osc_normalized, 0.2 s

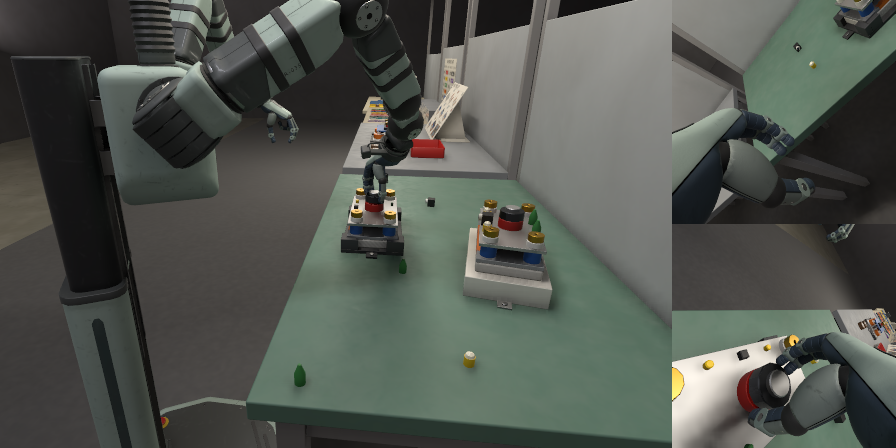R 482 -33 953, 0 0 -100, 3 100 0, 51, tips 13 8 104, 20 71 105, 5 71 105, -9 34 55. L 374 388 1016, 0 0 -100, -94 34 -1, 37, tips 12 -15 105, 20 -64 105, 5 -64 105, -8 -34 55. Base. Camera 53 -863 1248, 34 86 -37, 93 -37 1

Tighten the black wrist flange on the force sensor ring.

[-0.001, 0.007, -0.003, -0.002, -0.002, 0.661, -0.27, 0.000, 0.000, 0.000, 0.000, 0.000, 0.000, 0.000, 0.000, 0.000, 0.000, 0.000, 0.000, 0.000, 0.003, -0.001, 0.000, 0.000, 0.000, 0.08, 0.000, 0.000, 0.000, 0.000, 0.000, 0.000, 0.000, 0.000, 0.000, 0.000, 0.000, 0.000, 0.000, 0.000, 0.000]
